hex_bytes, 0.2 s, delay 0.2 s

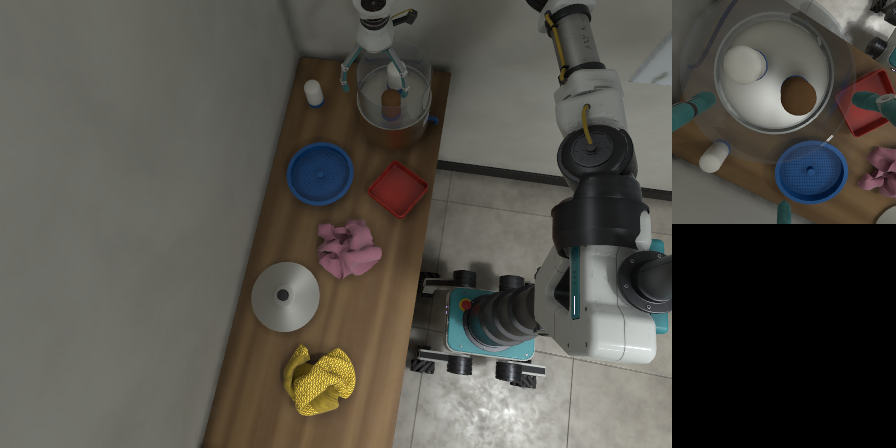R -19 986 649, 0 100 0, -20 0 -98, 149, tips 0 -81 200, 70 40 200, -71 41 200. Base. Camera 1276, -12 96 27, 99 12 0

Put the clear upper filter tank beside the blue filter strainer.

8247C47FF7FD80A83C249800800800800800800800800800800800800
